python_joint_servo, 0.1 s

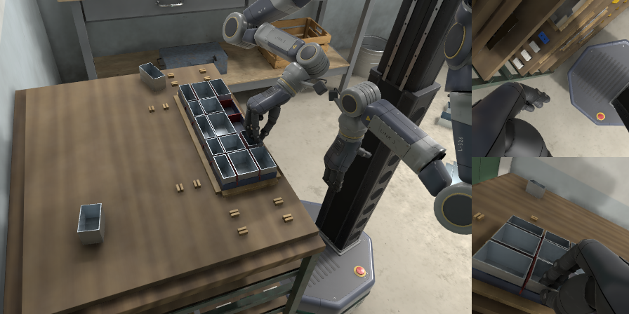R joints 59 41 -138 129 -24 -96 105, 331 -81 945, 25 18 -95, 94 -30 19, 0, tips 14 39 124, 23 51 126, 6 52 125, -10 43 56, -22 42 51. L joints 51 37 -130 125 29 -103 75, 140 88 880, -60 23 -76, -75 15 64, 96, tips 15 12 123, 21 -106 124, 4 -106 125, -13 -107 122, -28 -104 102. Torso joints 666. Base. Camera 814 462 1576, -44 -57 -70, -83 56 6
right.servo_j([1.027, 0.708, -2.410, 2.255, -0.423, -1.673, 1.838])
right.gripper.move(0.000)
right.move_thumb(0.014, 0.039, 0.124)
right.move_index(0.023, 0.051, 0.126)
right.move_middle(0.006, 0.052, 0.125)
right.move_ring(-0.010, 0.043, 0.056)
right.move_little(-0.022, 0.042, 0.051)
left.servo_j([0.887, 0.647, -2.270, 2.174, 0.510, -1.797, 1.309])
left.gripper.move(0.096)
left.move_thumb(0.015, 0.012, 0.123)
left.move_index(0.021, -0.106, 0.124)
left.move_middle(0.004, -0.106, 0.125)
left.move_ring(-0.013, -0.107, 0.122)
left.move_little(-0.028, -0.104, 0.102)
torso.move(0.666)
base.move(0.000, 0.000, 0.000)

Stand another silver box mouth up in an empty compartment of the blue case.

right.servo_j([1.043, 0.721, -2.400, 2.249, -0.387, -1.639, 1.837])
right.move_thumb(0.016, 0.054, 0.119)
right.move_index(0.021, 0.043, 0.123)
right.move_middle(0.006, 0.045, 0.122)
right.move_ring(-0.010, 0.043, 0.055)
